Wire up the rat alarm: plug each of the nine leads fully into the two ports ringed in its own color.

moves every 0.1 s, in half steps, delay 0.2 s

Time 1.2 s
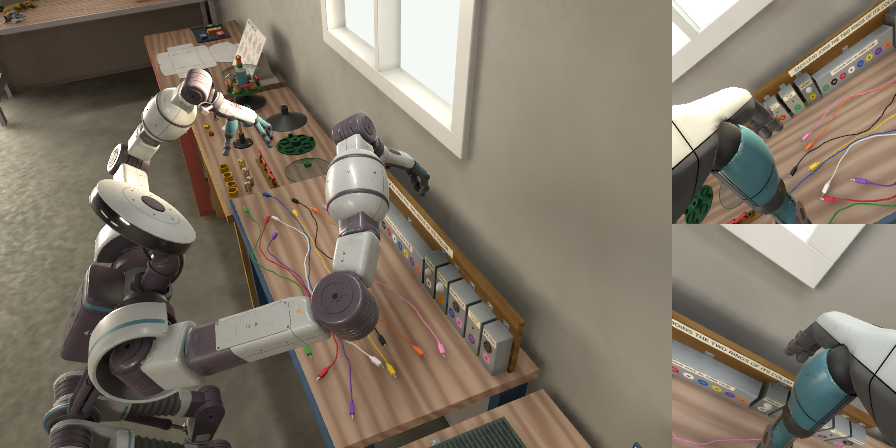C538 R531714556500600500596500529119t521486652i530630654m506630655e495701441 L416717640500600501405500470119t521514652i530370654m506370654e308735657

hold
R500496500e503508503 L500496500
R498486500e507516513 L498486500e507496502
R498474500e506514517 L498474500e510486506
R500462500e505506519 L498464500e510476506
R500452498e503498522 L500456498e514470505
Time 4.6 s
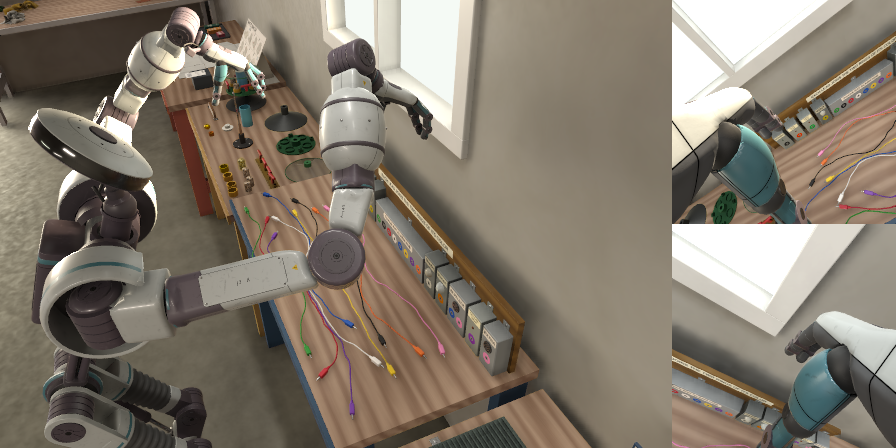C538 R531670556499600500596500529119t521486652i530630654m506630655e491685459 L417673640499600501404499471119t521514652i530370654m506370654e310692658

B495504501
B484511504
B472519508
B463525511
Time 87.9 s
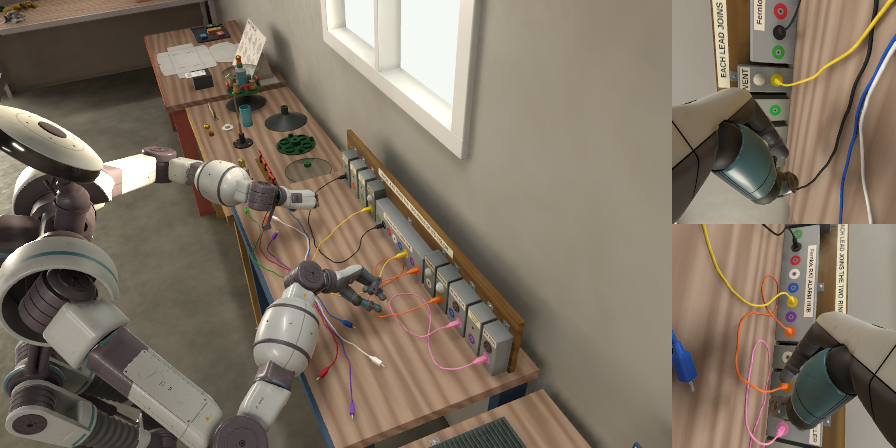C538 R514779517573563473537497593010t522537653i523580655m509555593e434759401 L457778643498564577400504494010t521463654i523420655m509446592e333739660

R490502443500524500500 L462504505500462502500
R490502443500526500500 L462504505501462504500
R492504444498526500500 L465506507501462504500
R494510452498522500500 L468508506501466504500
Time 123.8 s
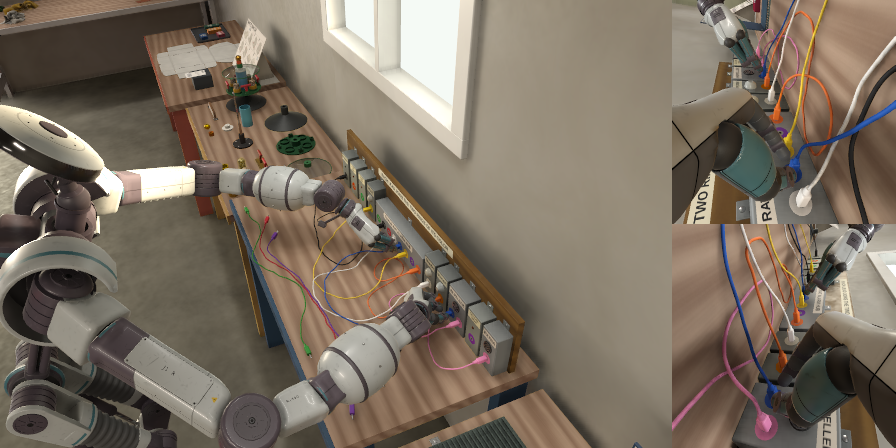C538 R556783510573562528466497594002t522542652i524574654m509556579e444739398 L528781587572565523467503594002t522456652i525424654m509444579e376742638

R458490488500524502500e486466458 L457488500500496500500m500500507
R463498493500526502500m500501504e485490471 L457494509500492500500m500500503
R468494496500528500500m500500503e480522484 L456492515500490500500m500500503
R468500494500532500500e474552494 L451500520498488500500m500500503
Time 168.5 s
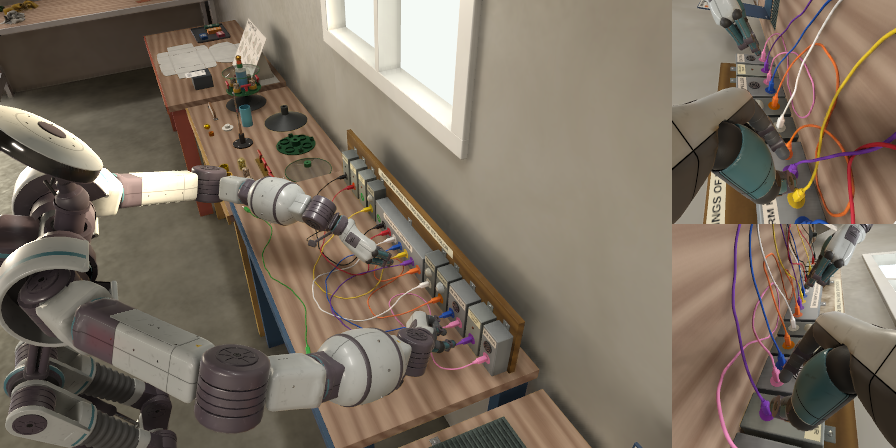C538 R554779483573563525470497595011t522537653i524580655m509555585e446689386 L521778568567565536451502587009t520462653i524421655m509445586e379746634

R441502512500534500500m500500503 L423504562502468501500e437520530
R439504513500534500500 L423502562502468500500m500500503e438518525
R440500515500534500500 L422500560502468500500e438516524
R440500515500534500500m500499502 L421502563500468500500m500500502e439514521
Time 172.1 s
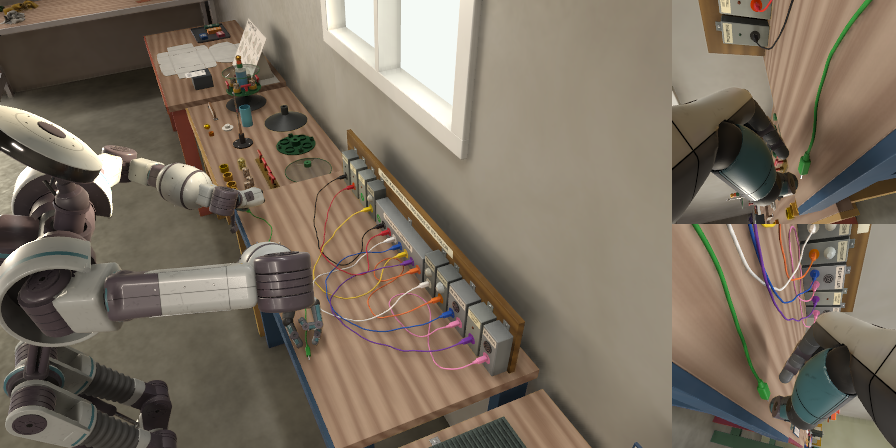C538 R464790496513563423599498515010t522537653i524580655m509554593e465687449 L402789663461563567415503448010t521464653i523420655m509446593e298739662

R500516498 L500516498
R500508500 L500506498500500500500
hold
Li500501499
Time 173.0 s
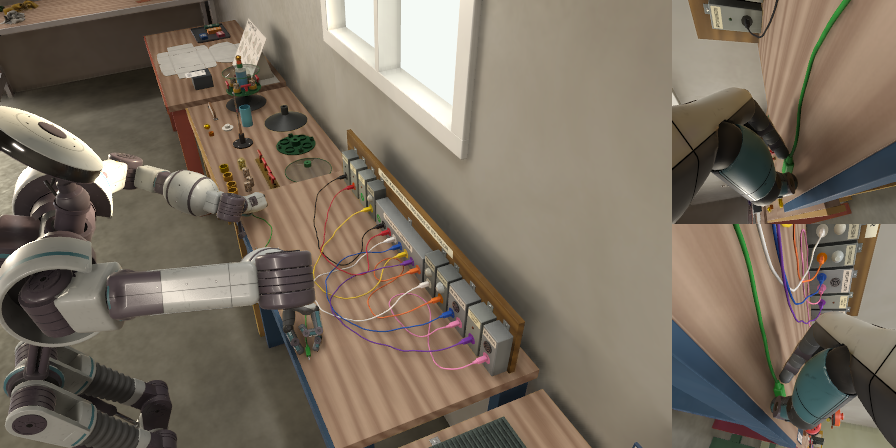C538 R464796496515562423598497517009t521538653i523580655m509554593e465689451 L402794663456563564419504441009t521463653i523421655m509446593e300744660

Rt500504500i501493500 Lt501496500
Lt501496500i501507500
R500502498500500502500t500504500i501491499 L498506500t500496500i501509499
Rt500504500i501490499 Lt500496500i501510499
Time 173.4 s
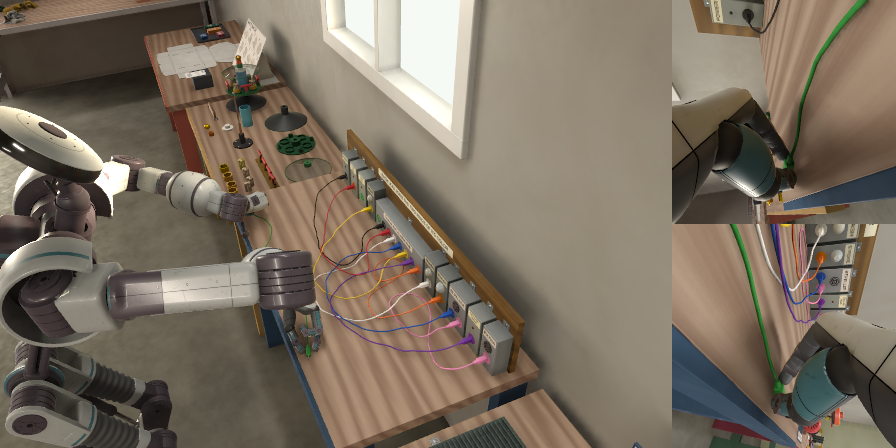C538 R464795496515562423599497517003t521542653i523577656m509554593e465690452 L403794663454563563421504438002t521457653i523424656m509446593e302746659

Rt500501500i501492499 L498504500t501496499i502510497m500500499
R500496500t501504498i502491497m500500499 L498498500t501491497i502514495m500500496
R500486498t501510497i502487495m500500496 L499490502t502486495i503518493
R500472500t502514496i502488495 L499474502i503515495m500500496
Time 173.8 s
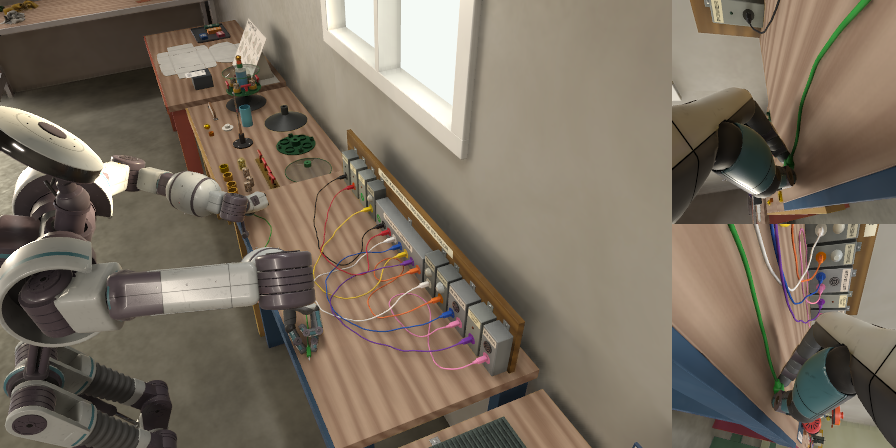C538 R464795496515563424599497517000t521543654i524573657m509554593e465689451 L402794663454563563421504438000t521456654i524427656m509446593e302746659

R498464500t501509498i501493498m500500496e498470492 L500464500t502489497i502510497m500500496
R498476499t502507498i501495498m500500496 L500476498t502494498i501506498m500500496
R500492500i501494498m500500496 L500492500t501493498m500500496
Ri501493498m500500496 Lt502493498m500500496
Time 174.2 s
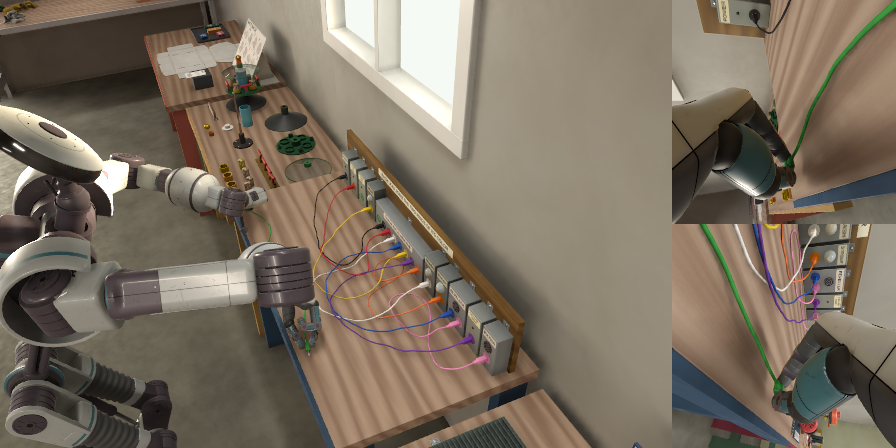C538 R464789496515563424599497517000t521544653i524572655m509554589e465686450 L402789664454563563421504438000t521457653i525429656m509446587e302744660

Rt501506498m500500496 Lm500500496
hold
Rm500500496 Lm500499497
R501486504500496500500 L504488499500506500500
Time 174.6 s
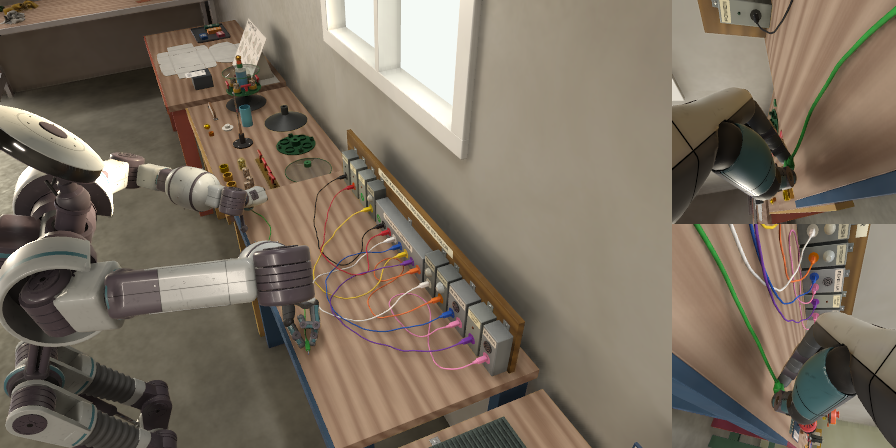C538 R464789496515563424599497517000t521543653i524572655m509554584e465685449 L402788664454563563421504438000t521457653i524428655m509446582e302744660

R503462514500488500500 L514466497500516500500
R507450537500478500500m500501499 L528454495500526500500
R514458567500470500500e494454532 L543462491500534500500
R520474588500466500500e493462549 L555478491498538500500t502492498
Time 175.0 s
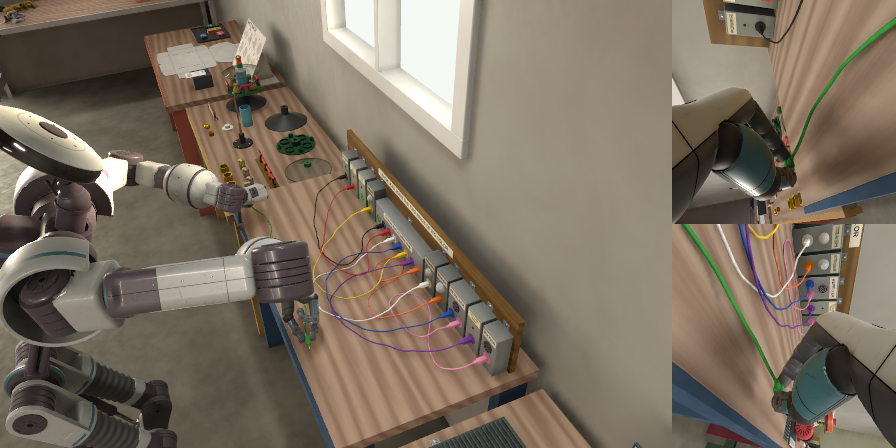C538 R465784498519563425597497523000t521543653i524572655m509554580e464682449 L405784663459563566416504445000t521457653i524428655m509445580e301742661

R524490597500464500500t502508498e494474553 L562492493498538500500t502490497i501509497e499480506
R524498597500462500500t502509498i501492498m500501499e493484549 L564498493500538500500t502489497i501510497m500499499
R524500597502462500500t502511497i501490497e493484545 L564500493500538498500t502488496i502512496
R523502595502462500500t502512497i502488496e495488536 L562504491500540498500t502486496i502513496
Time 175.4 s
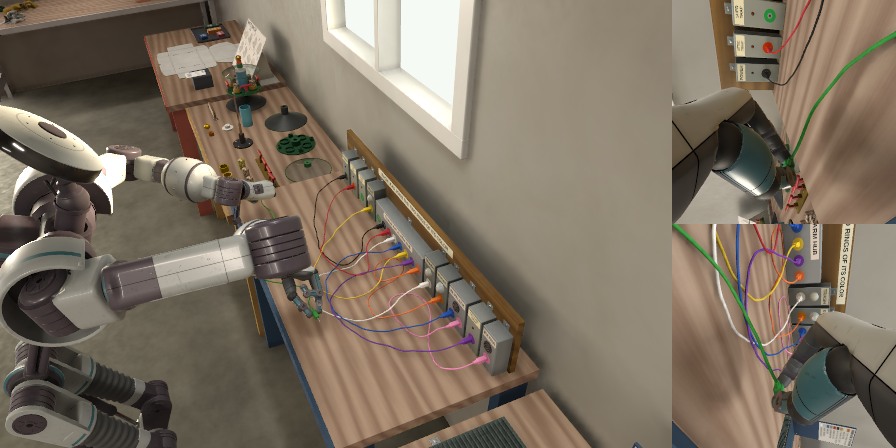C538 R470779517538562432588498547000t521543653i524572655m509555580e463674458 L418779662478562575405503470000t521457653i524428655m509445580e301737663

R523498595502462500500t502513496i502487495e494486532 L562498493500540498500t503485495i503515495
R521504596502462501500t502514496i502485495e500512516 L562504491498540500500
R526500597502462501500i502486495e504524501 L565500494498540499500
R527502594502462501500e500516510 L564500493498540499500t503486496
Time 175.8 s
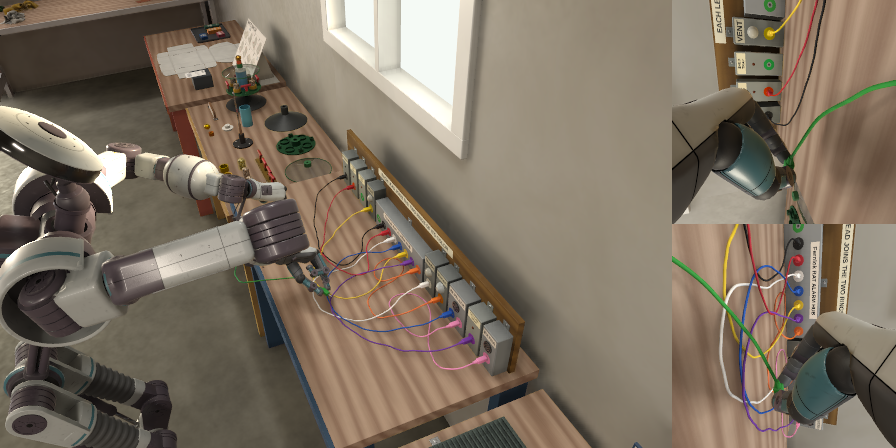C538 R476779539555562445572498569000t521544653i524572655m509556579e461671468 L432779660500562578400503498000t521456653i525428655m509444579e302736664

R527502594502462500500e499510515 L564502493498538499500
R526500597502462500500e506530499 L563502495500538498500
R525502595502462501500e507534494 L563504495500540500500
R529500594502460501500e501512504 L565500494498540500500
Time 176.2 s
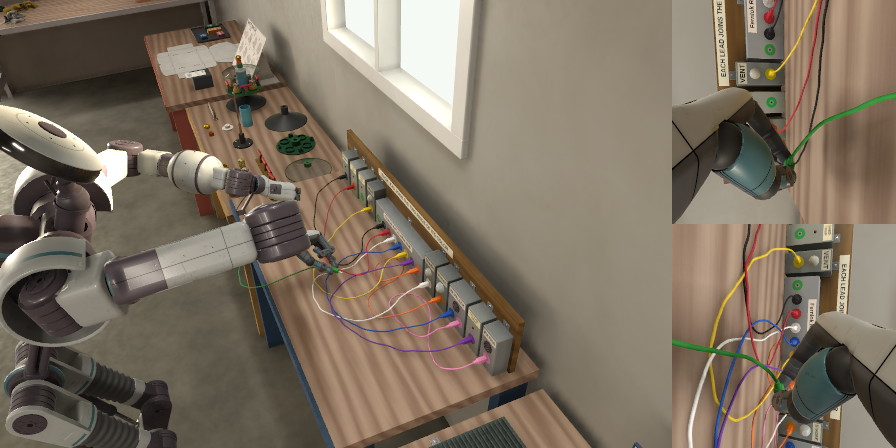C538 R482779561568562462550498586000t521544653i524572655m509556579e461674471 L448779658522562575404503526000t521456653i525428656m509444579e303734664

R529500594502460500500e499510513 L565500496498540499500
R527502594502462501500e506538499 L563504497498540499500
R525502595502462501500 L563504497498538500500
R531500591504462501500e503540505 L565500498498538500500
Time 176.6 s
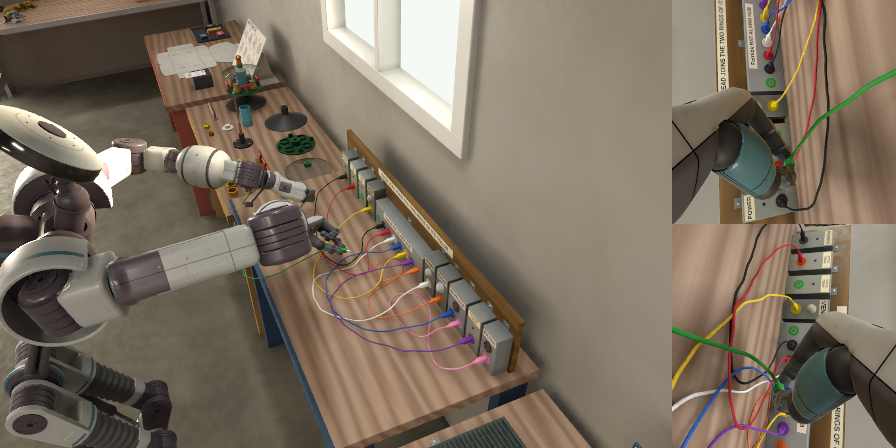C538 R488779582576562482525498597000t521544653i524572655m509556579e462678474 L462779656543562566415502553000t521456653i525428656m509444579e308732665

R527500586502464501500e503546503 L562500499498536499500
R525504578502466501500e504554499 L556502501500532498500
R525502570502470500500e501548506 L548502505500528500500
R525506560502474500500e498530515 L545506506498526500500e543488500
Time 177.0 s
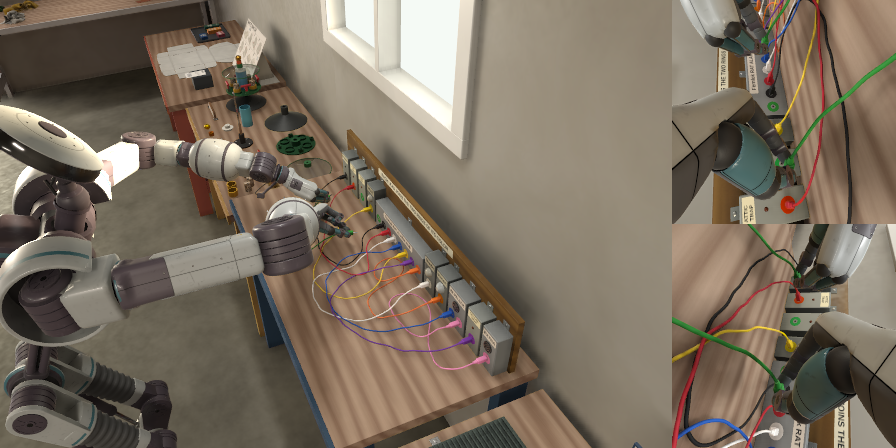C538 R494779603577563502499498600000t521544653i524572655m509556579e462687476 L477779655559563551433502574000t521456653i525428656m509444579e317728666

R528504557502474501500e496512524 L543502508500524500500e541514490
R537518549502474501500e494514524 L544512510500524500500t504488496i501512496e541540482
R547524540502476500500 L544516512500526500500t504486496i501514496e548554476
R551530531500480500500 L545522514500526500500t504486495i501514495
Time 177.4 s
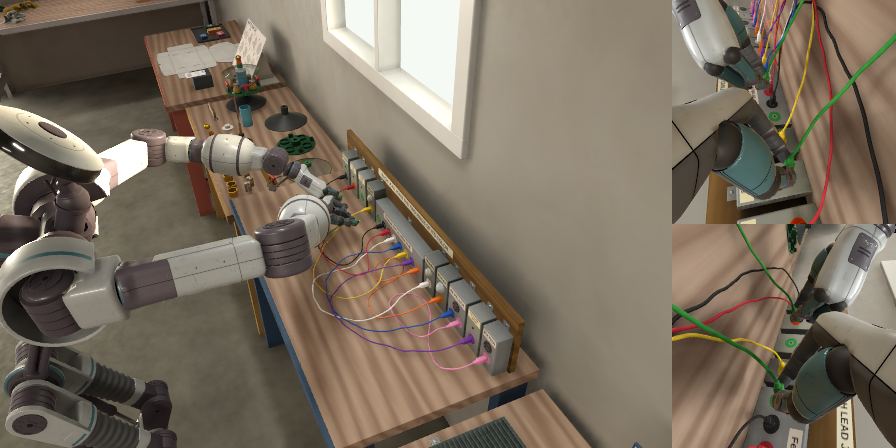C538 R500780617575563518479498598000t521544653i524572655m509556579e462692480 L487780655568563539449502586000t522456653i525428656m509444579e326725665

R547528523500486502500 L545522516500518500500
R536520514502490501500 L536518514500510500500
R517510504 L518510506t503490497i502511497m500500499
Rt503511497i501490497m500500499 L504500501502502500500t502494499i501506498
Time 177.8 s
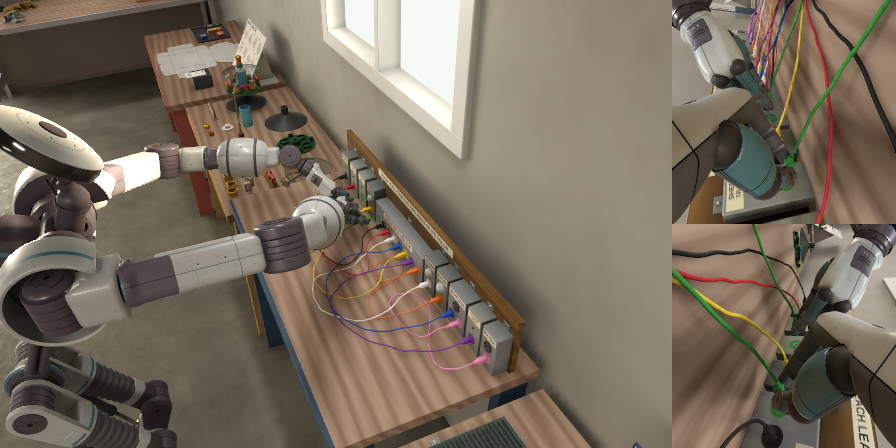C538 R510786624572563528466497594000t521544653i524572655m509556579e460696487 L497785658573563527463503593000t522456653i524428655m509444579e337736660

R498498499t503506498i501494498
Rt503507498 Lt501493498i501507498m500501501
Rt502507498m500499501 L500502500
hold
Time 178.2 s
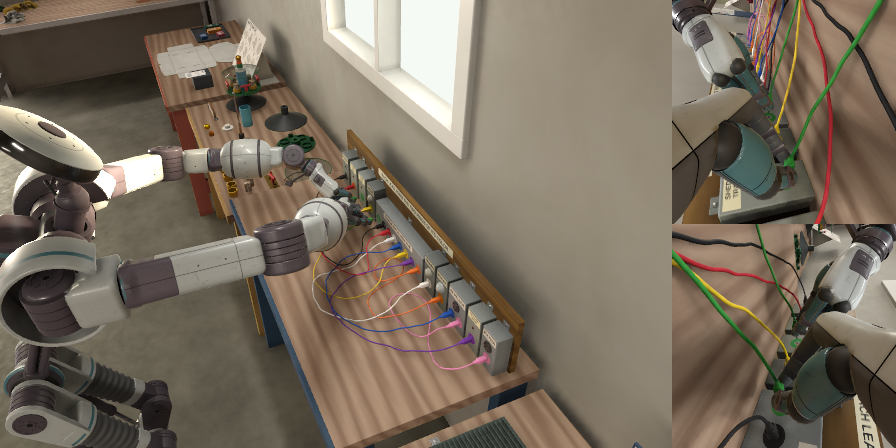C538 R511786624572563529465497594000t522544653i524572655m509556578e460698487 L498785658574562526465503594001t523457653i524428655m509444578e341738658

R502500500 L500502502
R502500500 L500502502
hold
hold
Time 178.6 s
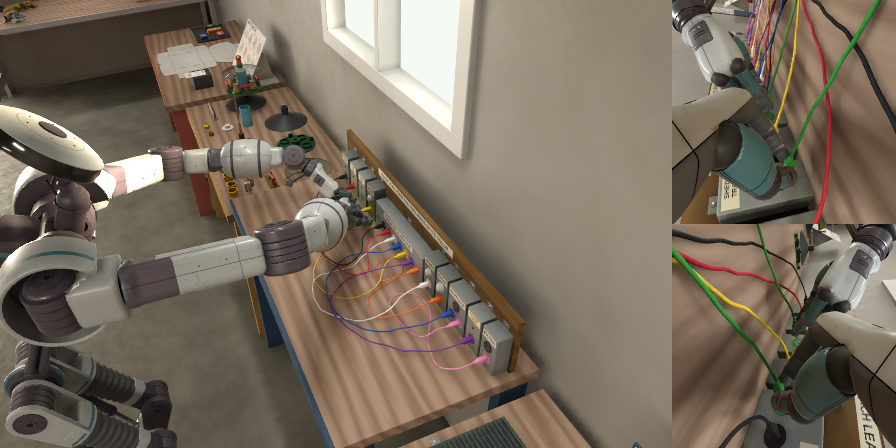C538 R511787624572563529465497594000t523544653i524572655m509555579e460698487 L499785658574563526465503594000t523456653i524427656m509445579e341738658

hold
R504502501500498498500 L502498500500504502500
R508502500501496496500 L502498501499510502500
R508502500501496498500 L504496501498512500500
R508500500 L505498503498512500500
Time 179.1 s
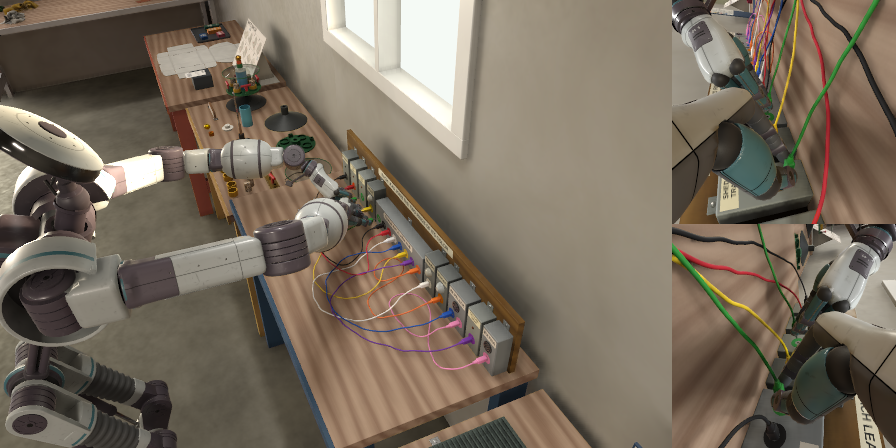C538 R511787625572563529464497593000t523544653i524572655m509555579e460698487 L499785658574563525466502594000t523456653i524427656m509445579e341738658

R505498503 L505498503
R505500505 L504500501
R507502504 L505500503500500502500
R509502502 L507500504
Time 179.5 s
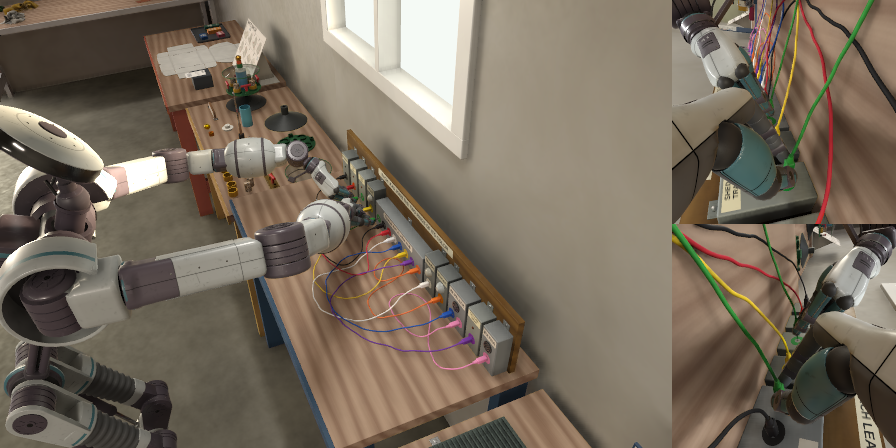C538 R513787625572562531463497593000t523544653i524572655m509555579e460699487 L500785658575563518473503596000t523456653i524427656m509445579e345739656

R508502500 L509500504
L509502502
R502500501t500508497i501492498 L507502502
Rt500510497i501491498
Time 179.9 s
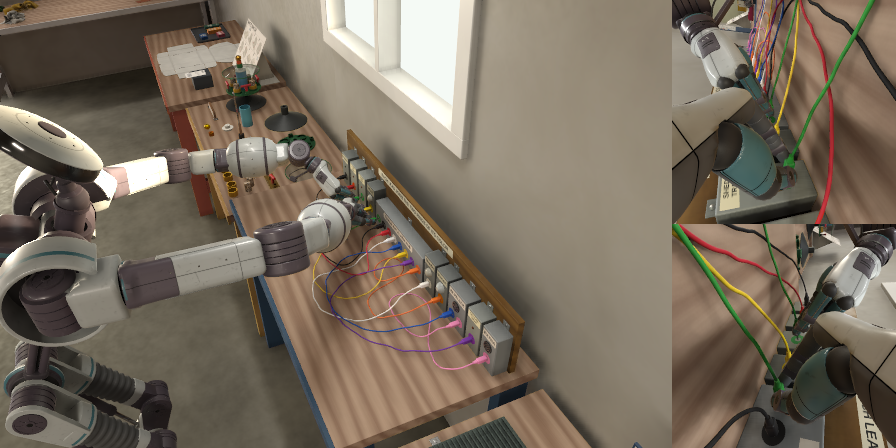C538 R514787625572562531463497593000t523544653i524572655m509555579e459700488 L501785659575564518474503596000t523456653i524427656m509445579e347739656

Rt501511497i502489497 Lt500493498i501508498
Rt501512496i502488496m500501499 Lt500491498i501510497
Rt502517494i503483494m500501500 Lt501488496i502513495
R506502501t503526490i504474489m500500501 L504500501t502479493i504522492m500500501
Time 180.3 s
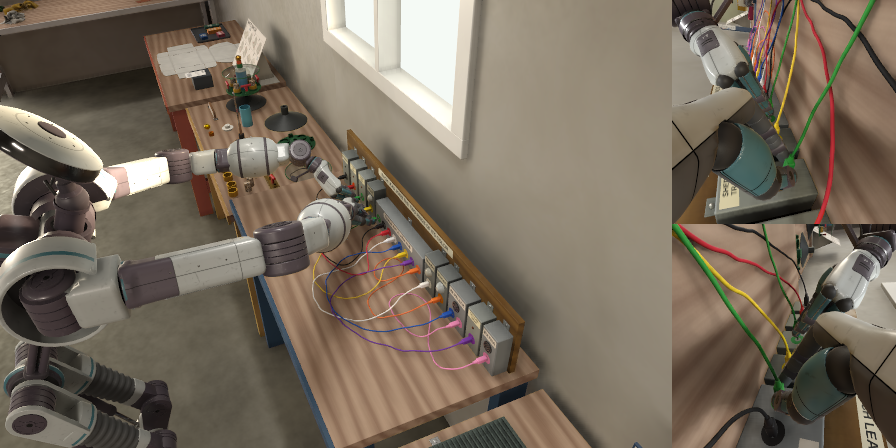C538 R514787626572562531463497593000t522544653i524572656m509555579e459700488 L502785659575564519473503596000t523456653i524427656m509445579e347739655

R511502501t504531487i506469486m500500501 L509498502t504470487i506530486
R515504502 L513500503t503473489i505527489m500499500
R519504502i506469486m500500499 L516504504t503470488i505530487
R521506501 L516506506t503469487i506532486m500500499
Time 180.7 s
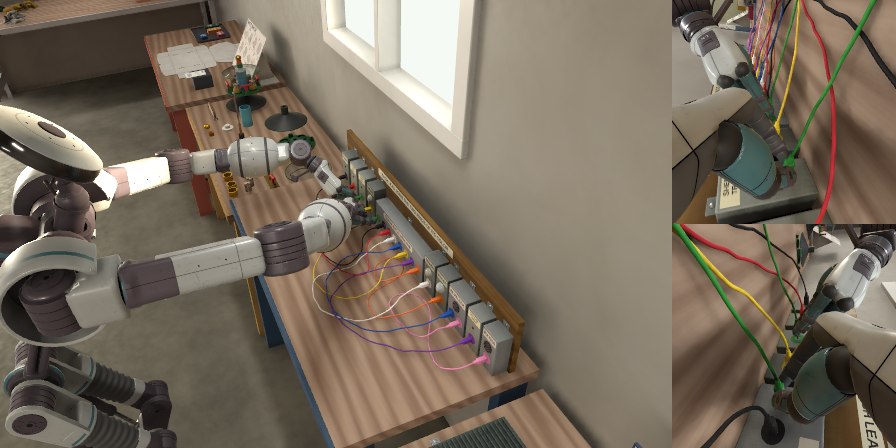C538 R515787626572562531463497593000t522545652i524572655m509556580e459700489 L502785660575564519473503596000t522455653i524429655m509445580e348739655

R525506502 L518508506m500500499e519496493
R527510502 L520510507e519496493
R527510502 L520510507
R529510501t503529488i506467485 L520510507
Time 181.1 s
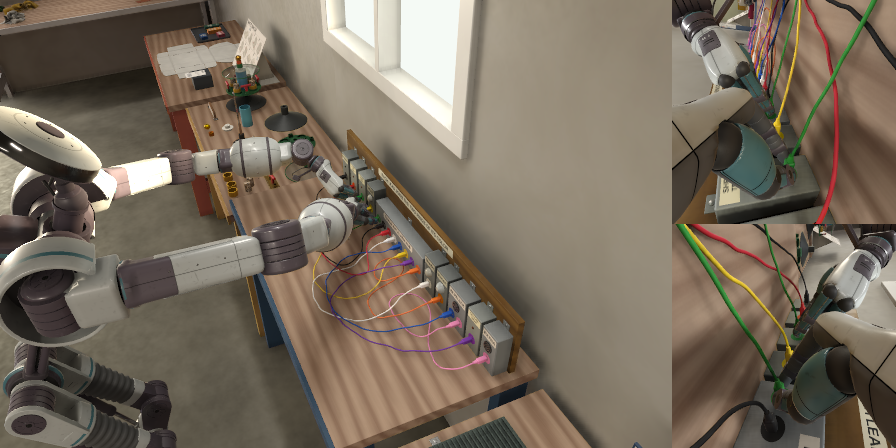C538 R517787626572562532462497592000t522546652i524572655m509556579e458700490 L504785660575564518473503596000t522455653i525428655m509444579e351739654

R531512501 L521512509
L521512509t503471488i506534484
R531512501
hold
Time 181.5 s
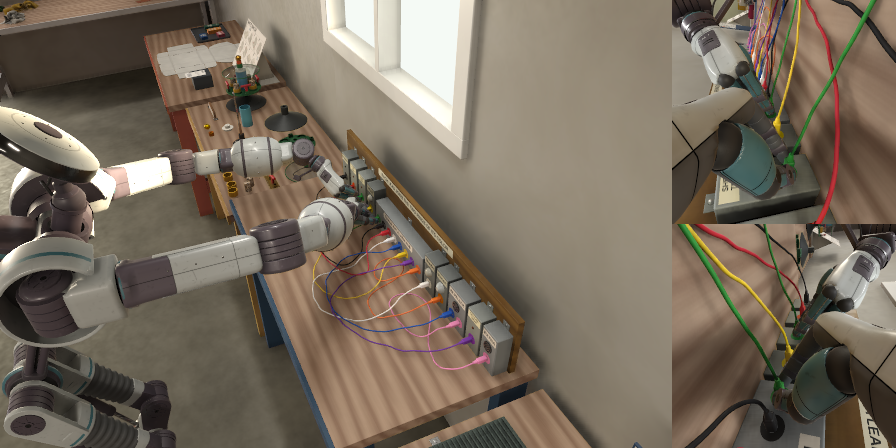C538 R517787626572562532462497592000t522546652i524572655m509556579e458700491 L504785660575564518474503596000t523454652i525428655m509444579e352739653

hold
R523510501 L516508506
R515506501 L509506504
R508504500 L504504501
R504502499t502522492i504474490 L502502500t502477491i504526489
R502502500t501508498i501491498 L500500500t501492497i502509497
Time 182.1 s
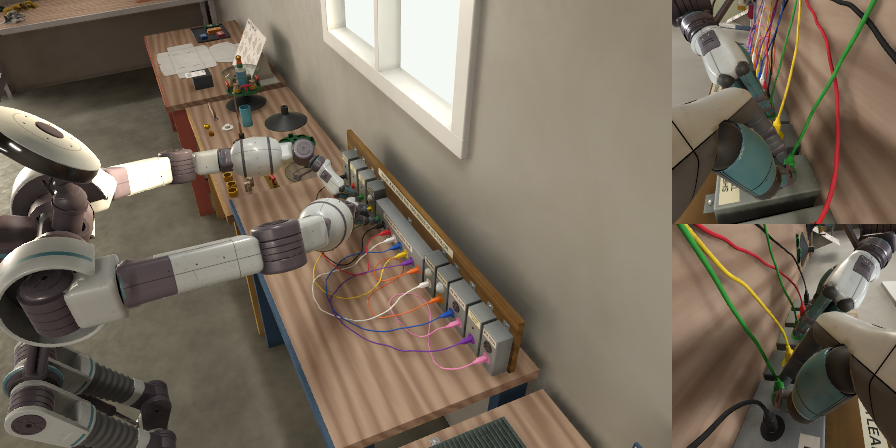C538 R517787626572562532462497592000t522546652i524572655m509556579e458700491 L504785660575564518474503596000t523454652i524428655m509444579e351739654

R501500498t501500500i501500500 L500502498t500501500i499500500
R501500498t501500500i500501500 L497504497i493499499
R500498498t500500499 L497498497t501501500
R495490495t500499499i500500499 L493490498t501501500i499500499
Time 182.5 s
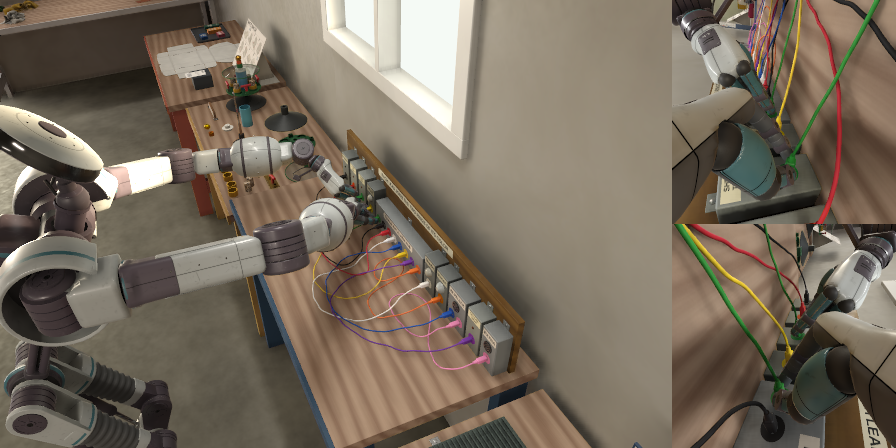C538 R517787626572562531463497593000t521545653i524573656m509556579e459700490 L504785660575564519473503596000t522455652i528427656m509444579e350739655

R486482493i500499499 L484482496t501501500i499499500
R468468487t500496500i500502499 L467472490t501505500i498494500m500501502
R450458479t500494501i499505499m500499506 L448466482t499506500i497493499m500501507e441478527
R442442467i499505500m500499505 L435452485i498495499m500502509e430468532
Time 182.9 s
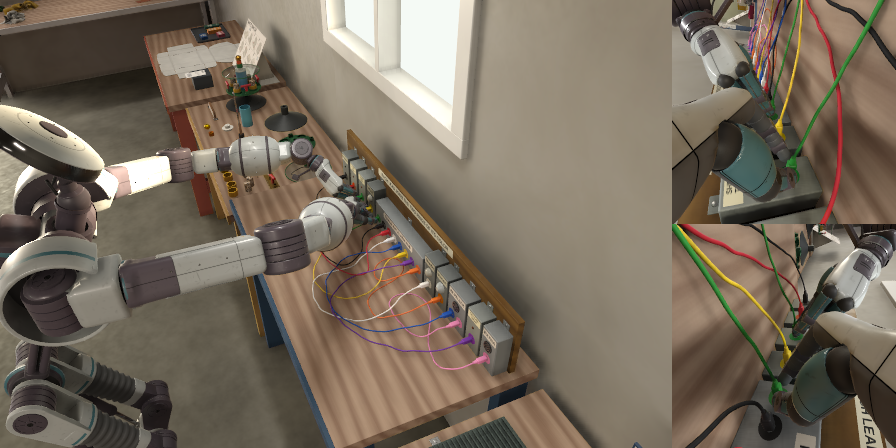C538 R516785625572562531463497593001t522544652i524575656m509556579e459698488 L503783660575564519473503596002t523457653i525425655m509444579e348738656

R442432459t500496501m499499509 L432438490i500499500m500501508e426462533
R451424452 L435430497i500501500m500499505e431462527
R457430451m500501505 L441432502m499499504e437464522
R466448455m500500503 L448448507t500500501e449466517
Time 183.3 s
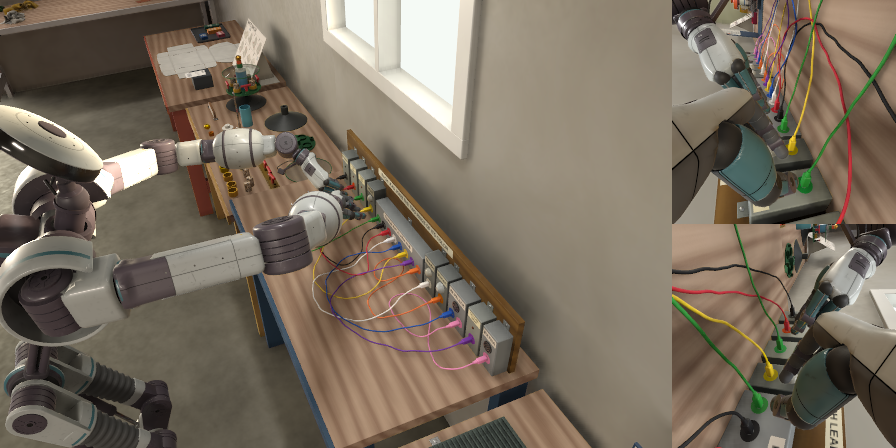C538 R504773619573561531463497593009t522538653i523580655m509554585e462688478 L489773657575564519473503596010t522463653i523419655m509446587e333731662

R472478462m500500503 L456476505m500500502
R485496479m500500503 L476494504m500500502
R497500495
Rm500500502
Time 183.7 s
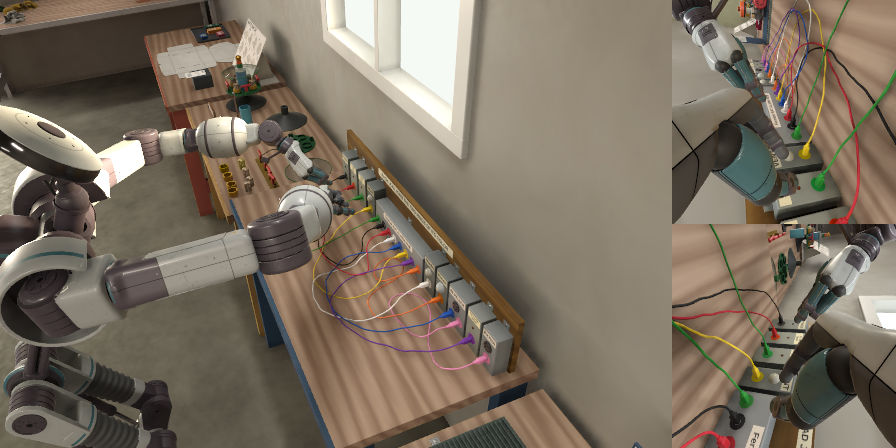C538 R496762609573561531463497593010t521537653i523580655m509554590e463678467 L477762657575564519473502596010t522463653i523420655m508445591e321725666

hold
L498498500
hold
R498498499
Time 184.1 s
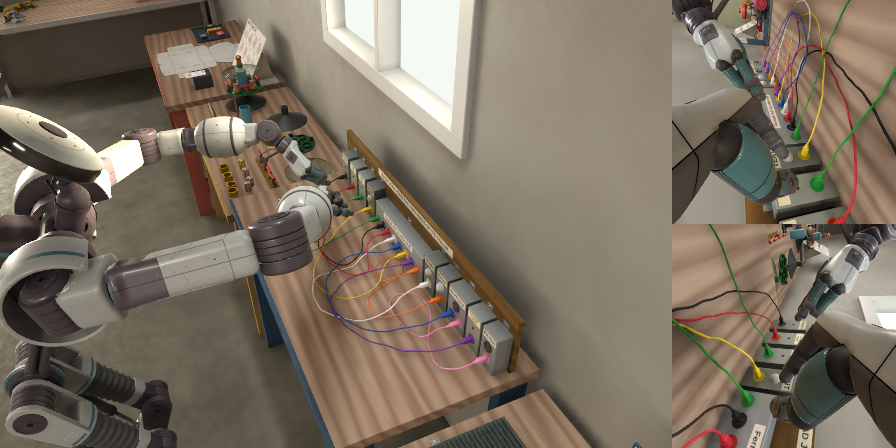C538 R495762608572562531463497593010t521537653i523580655m509554593e463677466 L477762658574564519473503596010t522463653i523420655m508445592e320725666

hold
hold
R500500500
hold
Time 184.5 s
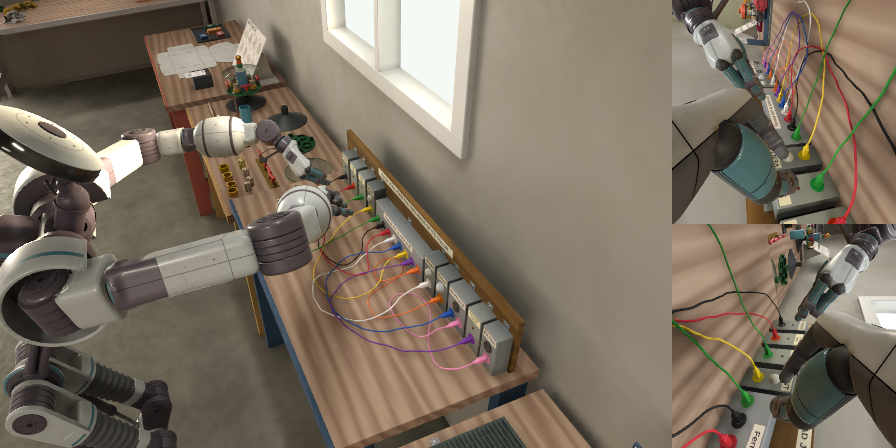C538 R495762608572562531463497593010t521537653i523580655m509554593e463677466 L476762658575564519473503596010t522463653i523420655m508445592e320724666

hold
hold
hold
hold
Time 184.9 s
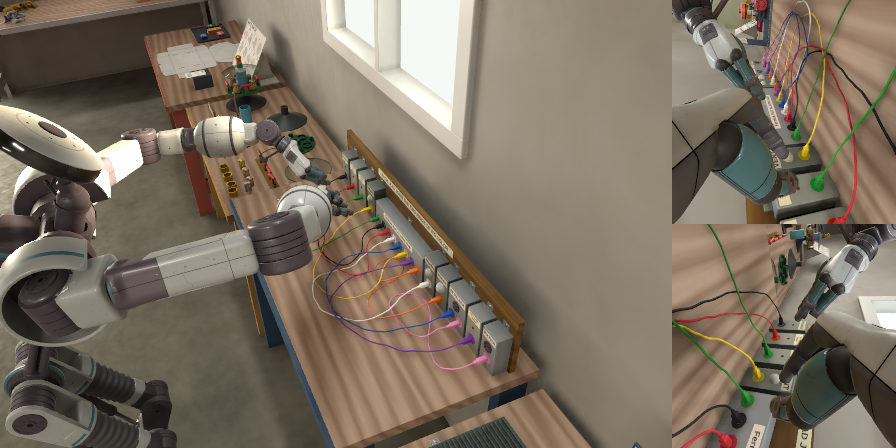C538 R495762608572562531463497593010t521537653i523580655m509554593e463677466 L476762658574564519473503596010t522463653i523420655m508445592e320724666

hold
hold
hold
hold
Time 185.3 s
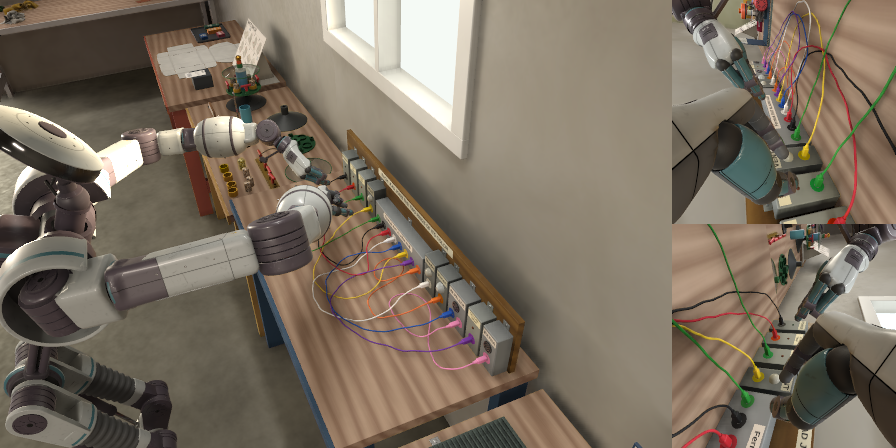C538 R495762608572562531463497593010t521537653i523580655m509554593e463677466 L476762658574564519473503596010t522463653i523420655m508445592e320724666

done
